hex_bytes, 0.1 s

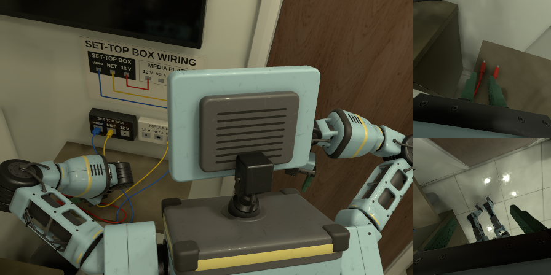R 317 767 692, 0 100 1, 97 0 -24, 110. L -329 954 728, -76 65 6, 9 0 100, 24. Base. Camera 1010, 7 66 75, 99 -11 0

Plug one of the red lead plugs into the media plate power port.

80080080080080080000081F8058557F480681BC8D800800800
